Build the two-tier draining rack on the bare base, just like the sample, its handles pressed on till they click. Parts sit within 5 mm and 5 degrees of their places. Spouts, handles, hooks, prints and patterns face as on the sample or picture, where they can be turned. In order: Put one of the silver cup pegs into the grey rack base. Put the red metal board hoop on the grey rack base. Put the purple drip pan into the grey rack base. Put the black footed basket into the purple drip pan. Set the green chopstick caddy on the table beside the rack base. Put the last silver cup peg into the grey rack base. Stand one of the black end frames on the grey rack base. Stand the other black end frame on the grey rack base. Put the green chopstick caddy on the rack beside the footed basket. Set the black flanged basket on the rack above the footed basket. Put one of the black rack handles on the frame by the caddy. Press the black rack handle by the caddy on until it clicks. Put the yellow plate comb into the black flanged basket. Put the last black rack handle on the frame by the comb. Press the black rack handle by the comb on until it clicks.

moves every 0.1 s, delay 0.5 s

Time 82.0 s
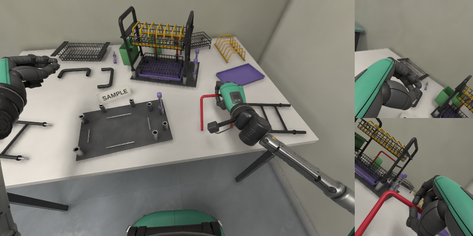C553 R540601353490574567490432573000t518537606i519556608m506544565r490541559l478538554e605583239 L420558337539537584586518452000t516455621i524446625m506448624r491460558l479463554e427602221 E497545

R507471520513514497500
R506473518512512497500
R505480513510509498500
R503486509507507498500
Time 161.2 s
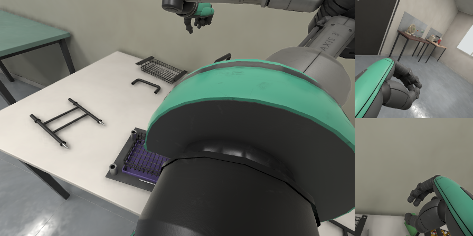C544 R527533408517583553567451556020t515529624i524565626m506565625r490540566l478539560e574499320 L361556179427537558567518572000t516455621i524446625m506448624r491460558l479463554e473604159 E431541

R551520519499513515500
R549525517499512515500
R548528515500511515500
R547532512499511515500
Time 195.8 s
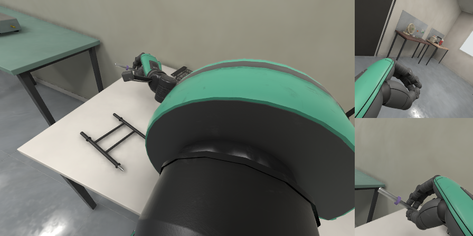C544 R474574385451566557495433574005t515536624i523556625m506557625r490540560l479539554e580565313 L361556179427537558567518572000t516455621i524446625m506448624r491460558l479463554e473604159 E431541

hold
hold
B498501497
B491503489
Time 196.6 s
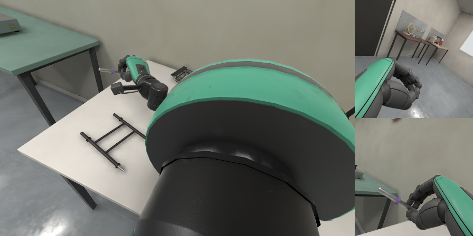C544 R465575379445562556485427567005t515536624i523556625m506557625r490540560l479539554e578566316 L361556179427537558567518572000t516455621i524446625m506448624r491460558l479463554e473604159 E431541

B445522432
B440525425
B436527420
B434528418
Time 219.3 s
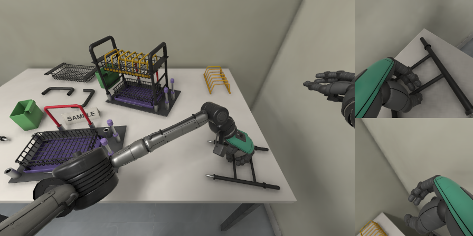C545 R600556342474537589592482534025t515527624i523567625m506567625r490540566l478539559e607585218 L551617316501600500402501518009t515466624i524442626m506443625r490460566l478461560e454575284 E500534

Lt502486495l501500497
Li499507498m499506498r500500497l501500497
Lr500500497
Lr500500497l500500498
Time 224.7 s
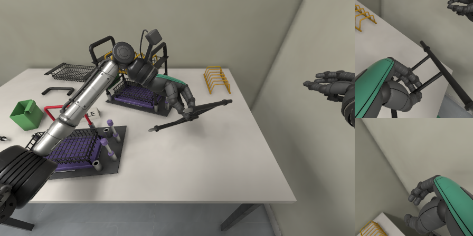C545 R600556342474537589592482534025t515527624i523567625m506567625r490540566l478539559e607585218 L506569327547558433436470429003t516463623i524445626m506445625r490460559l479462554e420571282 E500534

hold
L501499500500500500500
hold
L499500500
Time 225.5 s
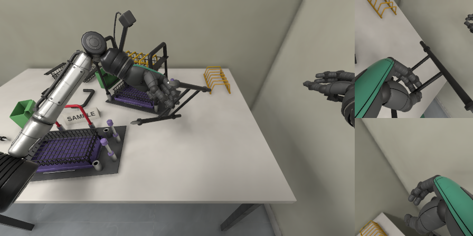C545 R600556342474537589592482534025t515527624i523567625m506567625r490540566l478539559e607585218 L497562329558546433448457426003t516463623i524445626m506445625r490460559l479462554e414570280 E500534

L472483503487486500500
L470483503486486500500
L470483502486486500500
L471483502486486500500
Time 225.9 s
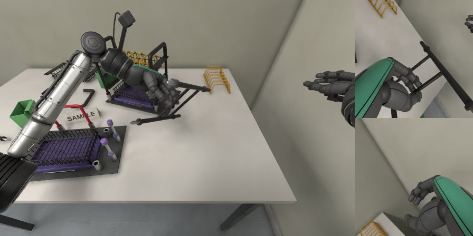C545 R600556342474537589592482534025t515527624i523567625m506567625r490540566l478539559e607585218 L495561329560544433450455426003t516463623i524445626m506445625r490460559l479462554e413570280 E500534

L471483501486486500500
L470484501486486501500
L470485500486487501500
L470485500486487500500
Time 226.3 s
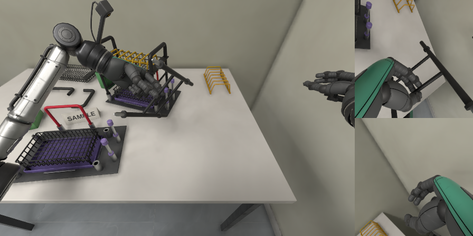C545 R600556342474537589592482534025t515527624i523567625m506567625r490540566l478539559e607585218 L484554331573532439465441428003t516463623i524445626m506445625r490460559l479462554e406568277 E500534

L470486499486486500500e481489488
L470486499487486501500
L470488498487486501500
L471489497486486501500
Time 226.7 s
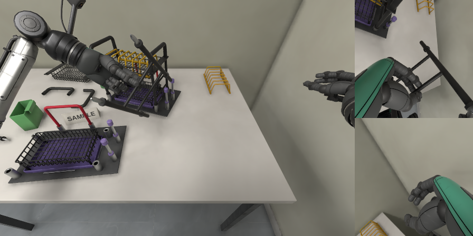C545 R600556342474537589592482534025t515527624i523567625m506567625r490540566l478539559e607585218 L472547332584521449479427435003t516463623i524445626m506445625r490460559l479462554e399565273 E500534

L471491496486486501500
L472493495486487501500
L472498495486487501500
L473504494486486501500
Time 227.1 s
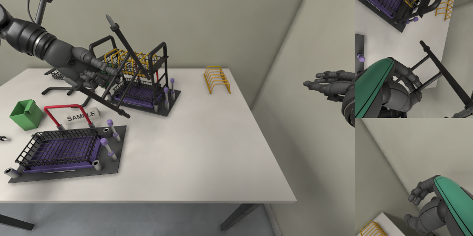C545 R600556342474537589592482534025t515527624i523567625m506567625r490540566l478539559e607585218 L462542332591514462490417446003t516463623i524445626m506445625r490460559l479462554e393562269 E500534

L474517494487486501500
L476531493487487501500
L477544492487487502500
L479549492488488502500
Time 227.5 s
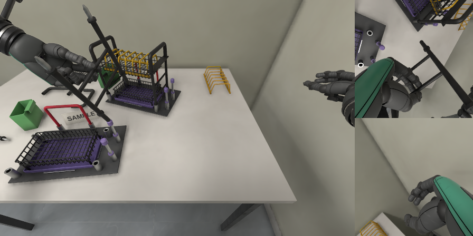C545 R600556342474537589592482534025t515527624i523567625m506567625r490540566l478539559e607585218 L449539331598509480501406465003t516463623i524445626m506445625r490460559l479462554e385557261 E500534

L482550493490490502500
L486546494491492501500
L492536496495495501500
L497525498498498501500
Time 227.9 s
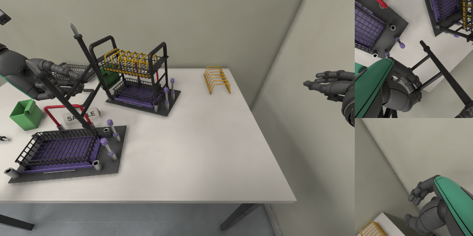C545 R600556342474537589592482534025t515527624i523567625m506567625r490540566l478539559e607585218 L440548330600508495507402481003t516463623i524445626m506445625r490460559l479462554e381556253 E500534

L499513500
hold
L500500500
hold
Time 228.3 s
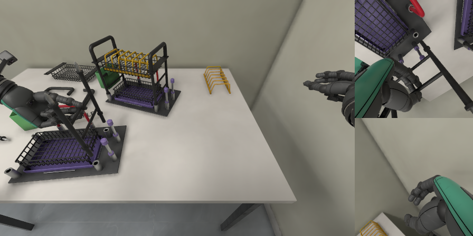C545 R600556342474537589592482534025t515527624i523567625m506567625r490540566l478539559e607585218 L433569327599511508511401497003t516463623i524445626m506445625r490460559l479462554e376555239 E500534

hold
L500502500500499499500
L499505499501499499500
L499507499501499499500
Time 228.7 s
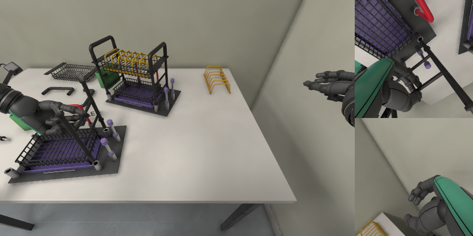C545 R600556342474537589592482534025t515527624i523567625m506567625r490540566l478539559e607585218 L433572327599511508512401497003t516463623i524445626m506445625r490460559l479462554e376556239 E500534

L499507499
L500508500
L500508500501500500500
L500510500
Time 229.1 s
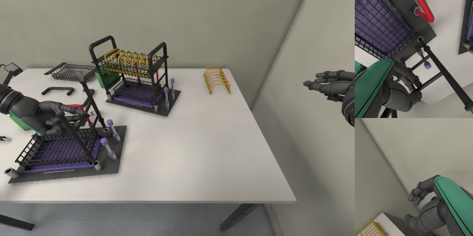C545 R600556342474537589592482534025t515527624i523567625m506567625r490540566l478539559e607585218 L433573327599510509511401497003t516463623i524445626m506445625r490460559l479462554e376556238 E500534

L500511499
L500514500
L500516500
L500516500
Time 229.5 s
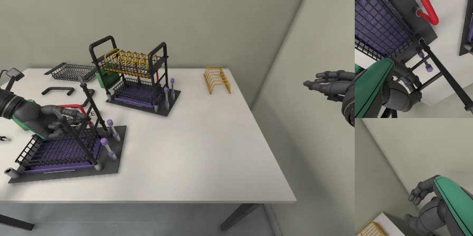C545 R600556342474537589592482534025t515527624i523567625m506567625r490540566l478539559e607585218 L432576327599510510510401496003t516463623i524445626m506445625r490460559l479462554e376556237 E500534

L500514499
L500509499
hold
L500500500
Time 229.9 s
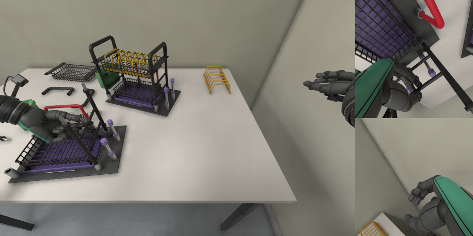C545 R600556342474537589592482534025t515527624i523567625m506567625r490540566l478539559e607585218 L432581327599510510510401495003t516463623i524445626m506445625r490460559l479462554e376558236 E500534

hold
hold
Lt500494498i499503499m500503499
Lt500499500i500500501m500501500
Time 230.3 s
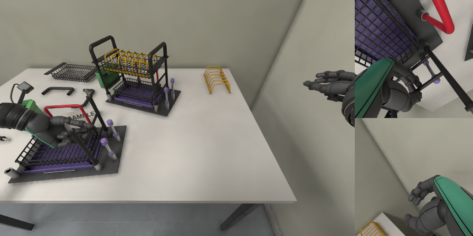C545 R600556342474537589592482534025t515527624i523567625m506567625r490540566l478539559e607585218 L432586327599510510510401495003t516463623i524445626m506446625r490460559l479462554e377560236 E500534

Lt500501500i500499500m500499500
Lt500501500i500498500m500498500
Lt500502499i500497499m500497499
Lt500502500i500497500m500497500
Lt500508500i500491500m500491500r500500502l500500501
Lr500499503l500499503
Lt499504501r500500504l500500503
Lt499501501r500499503
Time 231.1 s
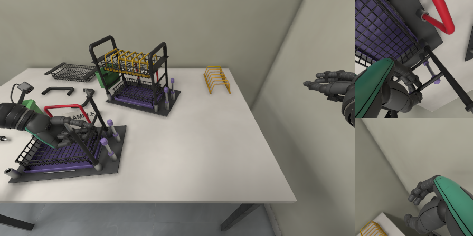C545 R600556342474537589592482534025t515527624i523567625m506567625r490540566l478539559e607585218 L432586327599510510510401495008t516466624i524443626m507443625r490460559l479462554e377560236 E500534

Lm500499500r500500502l500500501
Li499500500r500500502l500499501
Lr500500502
Ll500499501
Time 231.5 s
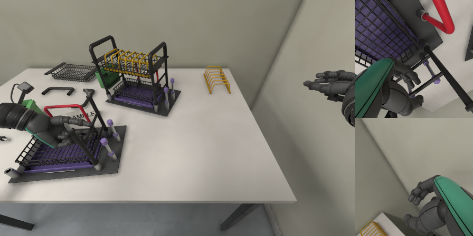C545 R600556342474537589592482534025t515527624i523567625m506567625r490540566l478539559e607585218 L432586327599510510510401495023t516473624i524434626m507435625r490460562l479462557e377560236 E500534

Ll500499501
hold
hold
hold
hold
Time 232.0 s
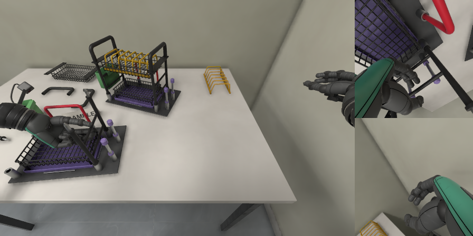C545 R600556342474537589592482534025t515527624i523567625m506567625r490540566l478539559e607585218 L432586327599510510510401495024t515473625i523434626m507434625r491460565l479461558e377560236 E500534

hold
R495495501502499501500 L492499499t500505500i500495500m500495501
R489489501504498502500 L484498498t500510500i500490500m500489501
R480480502507496504500 L477494498t500515499i500485499m500485500
R473474502509494505500 L475488498t500517500i500483500m500483500
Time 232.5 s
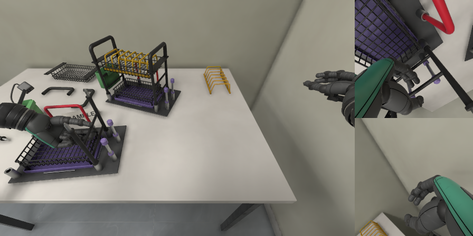C545 R600556342474537589592482534025t515527624i523567625m506567625r490540566l478539559e607585218 L432586327599510510510401495024t515473625i523434626m507434625r491460566l478461559e377560236 E500534

R468468501510492506500e497503515 L483475499t500518500i500482500m500483500
R467466500511492506500e497502516 L493466500t500516500i500485500m500485500
R469468500511492506500e496503517 L500468500
R474472499509493505500e495504516 L500477499
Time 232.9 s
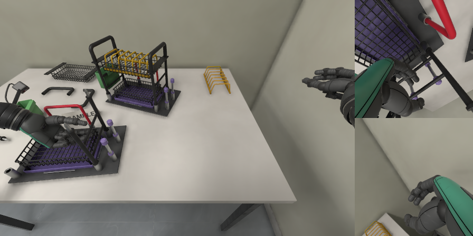C545 R597553343472533590592482535025t515527624i523567625m506567625r490540566l478539559e606585219 L428585327599510510510401495037t515479625i523427626m507427626r491460566l478461559e376559235 E500534

R480479497507495504500e496503511 L499488499
R486485495505497502500
R493493496503498501500
hold
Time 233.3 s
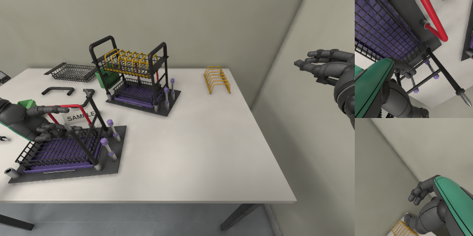C545 R582539344460515590589484542025t515527624i523567625m506567625r490540566l478539559e604587227 L423574327599510510511401495081t515501625i523405626m507405626r491460566l478461559e374553235 E500534

hold
R500500500
hold
B501503501
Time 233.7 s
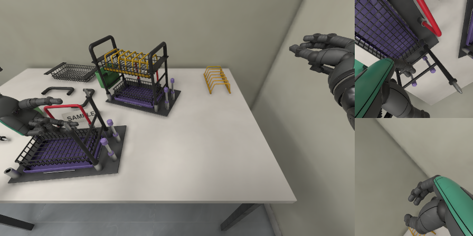C545 R576532342455507589587484546025t515527624i523567625m506567625r490540566l478539559e603588230 L422571326599510510511401495084t515503624i523404625m507404626r491460566l478461559e374552235 E500534

B503510504
B505520509
B508532514
B511542519
B513551522
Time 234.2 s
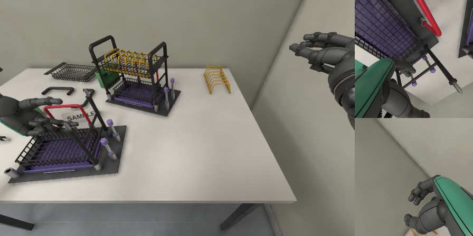C545 R576531342454506589587484546025t515527624i523567625m506567625r490540566l478539559e603588230 L422571326599510510510401495084t515503624i523404625m507404626r491460566l478461559e374552235 E500534

B515558525
B516564528
B517568530
B517570531
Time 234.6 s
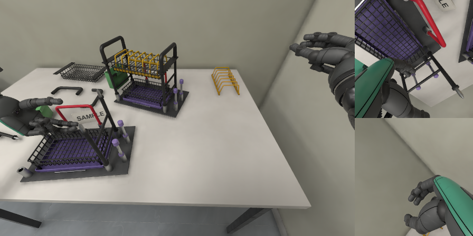C545 R576532342454506589587484546025t515527624i523567625m506567625r490540566l478539559e602588230 L422570326599510510511401495084t515503624i523404625m507404626r491460566l478461559e373552235 E500534

B517570531
B516567530
B516563528
B515558525
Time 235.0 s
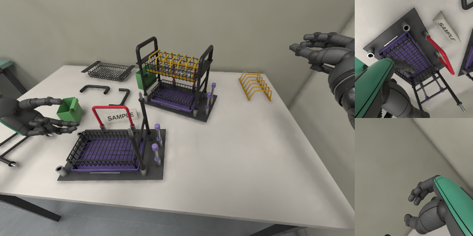C545 R576532342454506589587484546025t515527624i523567625m506567625r490540566l478539559e603588230 L422571326599510510511401495084t515503624i523404625m507404626r491460566l478461559e374552235 E500534

B513551522
B510542518
B508531514
B505520510
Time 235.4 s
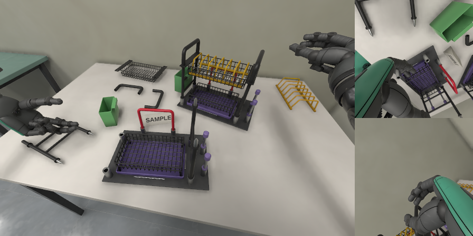C545 R576531342454507589587484546025t515527624i523567625m506567625r490540566l478539559e607588228 L422571326599510510510401495084t515503624i523404625m507404626r491460566l478461559e378552235 E500534

B503509505
hold
hold
hold
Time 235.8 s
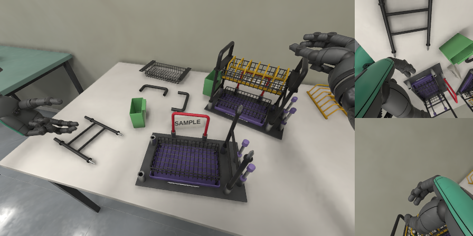C545 R576531342454507589587483546025t515527624i523567625m506567625r490540566l478539559e604588230 L423571326599510510510401495084t515503624i523404625m507404626r491460566l478461559e375552235 E500534

hold
hold
L500500500
hold
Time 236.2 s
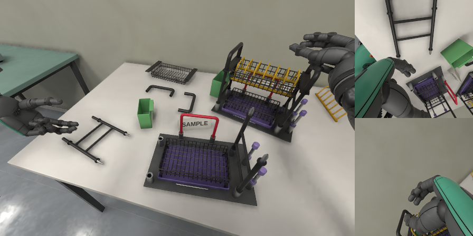C545 R576531342454506589587484546025t515527624i523567625m506567625r490540566l478539559e603588230 L422571326599510510510401495084t515503624i523404625m507404626r491460566l478461559e374552235 E500534

hold
hold
hold
L500502501501501503500
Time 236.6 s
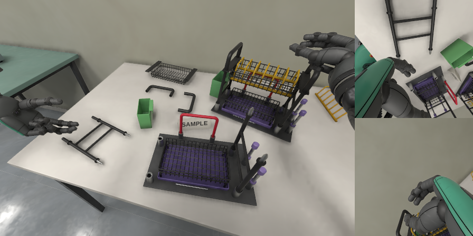C545 R576531342454506589587484546025t515527624i523567625m506567625r490540566l478539559e603588230 L422571326599510510510401495084t515503624i523404625m507404626r491460566l478461559e374552235 E500534

L500505502501502506500
L499508504502503511500
L499511506502504514500
L499513507503505517500
L500514507503506518500
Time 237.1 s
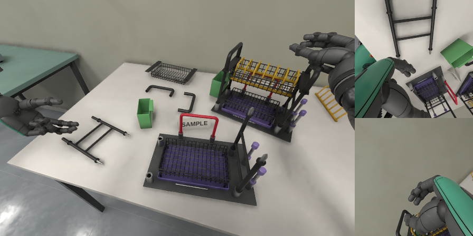C545 R576531342454506589587484546025t515527624i523567625m506567625r490540566l478539559e603588230 L422571326599510510511401495084t515503624i523404625m507404626r491460566l478461559e374552235 E500534

L499513507503506518500
L499513508503505518500
L499513508503505518500
L499513508503505519500
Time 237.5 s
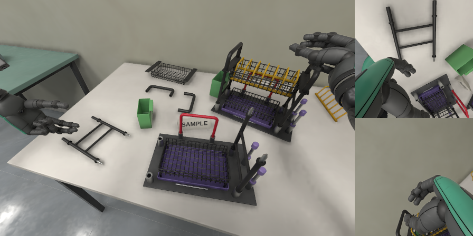C545 R576531342454506589587484546025t515527624i523567625m506567625r490540566l478539559e603588230 L422575328597525505526404492084t515503624i523404625m507404626r491460566l478461559e375552238 E500534

L499512508504506519500
L499512508504506518500
L499512508503505518500
L499512508503505518500
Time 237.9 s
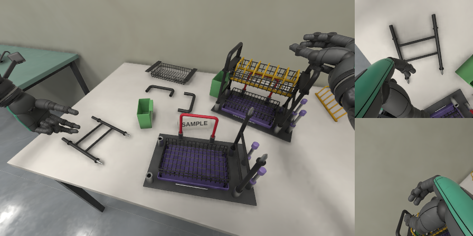C545 R576531342454506589587484546025t515527624i523567625m506567625r490540566l478539559e603588230 L421583331586552499551415484084t515503624i523404625m507404626r491460566l478461559e377554245 E500534

L499511508503505518500
L499511508503506518500
L500511508503506518500
L500511508504506518500
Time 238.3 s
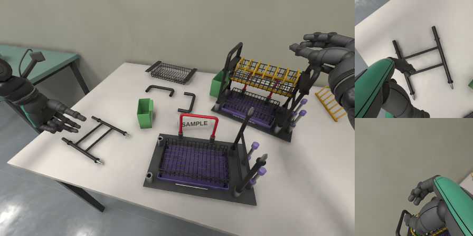C545 R576531342454506589587484546025t515527624i523567625m506567625r490540566l478539559e603588230 L420588335569572496569432475084t515503624i523404625m507404626r491460566l478461559e379556250 E500534

L499510508504505518500
L499510508503505518500
L500510509503505518500
L500510509503506518500
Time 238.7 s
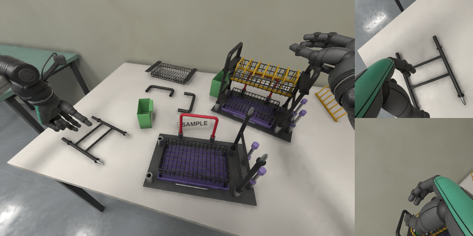C545 R576531342454506589587484546025t515527624i523567625m506567625r490540566l478539559e603588230 L419593338552586495580450467084t515503624i523404625m507404626r491460566l478461559e381557254 E500534

L500508508503505517500
L500507507503505515500
L501506505503504512500
L500504503502503508500
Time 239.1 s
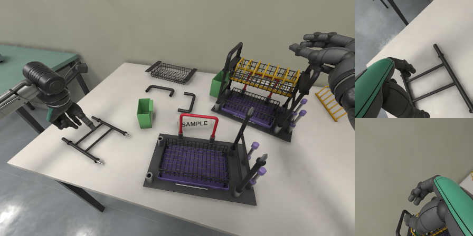C545 R576531342454506589587484546025t515527624i523567625m506567625r490540566l478539559e603588230 L418598342525597496588476458084t515503624i523404625m507404626r491460566l478461559e385560259 E500534

L500502502501501504500
hold
L500500500
hold
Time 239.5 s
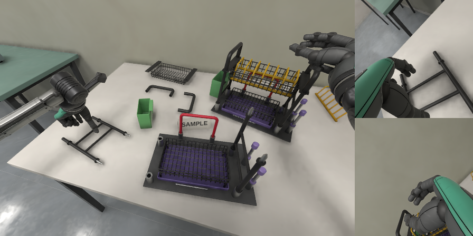C545 R576531342454506589587484546025t515527624i523567625m506567625r490540566l478539559e603588230 L417602345504600499587496452084t515503624i523404625m507404626r491460566l478461559e388561262 E500534

hold
L500508499
L500517499
L500522500501500500500e500503498
L500522500
L500520500
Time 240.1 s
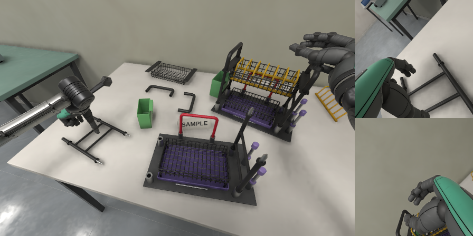C545 R576531342454506589587484546025t515527624i523567625m506567625r490540566l478539559e603588230 L417602345500600500587500451084t515503624i523404625m507404626r491460566l478461559e389562263 E500534

L501518499
L500514500
L500513500
L500508500
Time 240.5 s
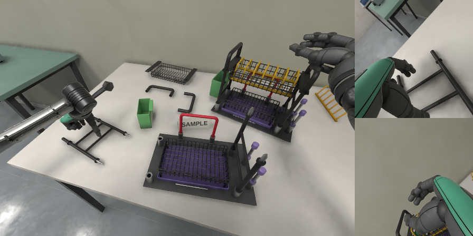C545 R576531342454506589587484546025t515527624i523567625m506567625r490540566l478539559e603588230 L417608345500600501587500451084t515503624i523404625m507404626r491460566l478461559e389563262 E500534

L500503499
hold
hold
Lt500497500i500503500m499503500
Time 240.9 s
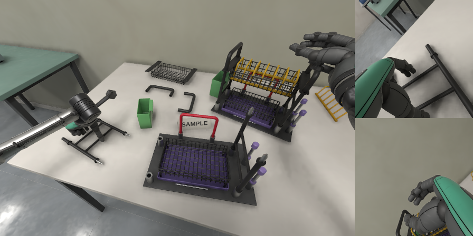C545 R576531342454506589587484546025t515527624i523567625m506567625r490540566l478539559e603588230 L417615345500600501587500451084t515503624i523404625m507404626r491460566l478461559e389565262 E500534

Lt500495500i500505500m499505500
hold
Lt500495500i500505500m500506500
Lt500495500i500505500m500505500
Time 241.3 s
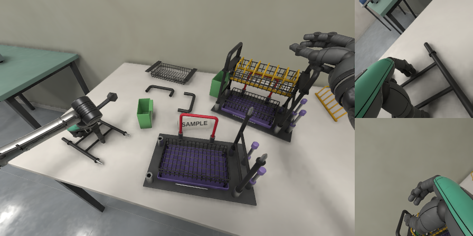C545 R576531342454506589587484546025t515527624i523567625m506567625r490540566l478539559e603588230 L417617345500600502587501451083t515502624i523404625m507404625r491460566l478461559e390566261 E500534

L500501500t500495500i500505500m500506500
Lt500494500i500505500m500505501
Lt500494500i500505500m500505501
Lt500494500i500505500m500505500
Lt500499500i501500500m500505500
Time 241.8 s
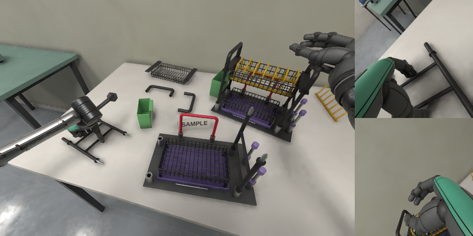C545 R576531342454506589587484546025t515527624i523567625m506567625r490540566l478539559e603588230 L417617345500600501587501451074t515498624i523411625m506408625r491460566l478461559e390566261 E500534

Lm500505500
Lm500505500
Lt500495500i499502500m500501500
Lt501489500i499505500m500504500r500500499l501500499
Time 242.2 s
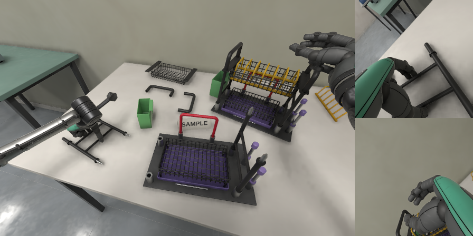C545 R576531342454506589587484546025t515527624i523567625m506567625r490540566l478539559e603588230 L417617345500600501587501451067t515495624i523415625m506411625r491460566l478461559e390566261 E500534

Lt501484500i499507500m500506500r500500497l501500497
Lt501483500i499508500m500507500
Lt501484499m500508499r500500497
Li499509500r499500497l500500498
Ll500500498
Lr500500497l500499498
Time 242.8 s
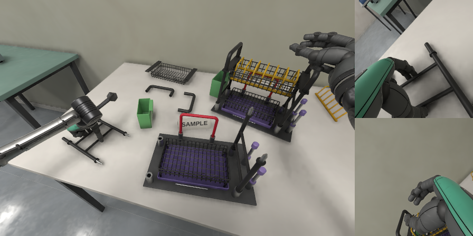C545 R576531342454506589587484546025t515527624i523567625m506567625r490540566l478539559e603588230 L417617345500600501587501451064t515494624i524414625m506414625r491460565l479461559e390566262 E500534

hold
Lr500499497l500499498
L500498499
L500493499
L499486500r500499498l500499498
L499479501
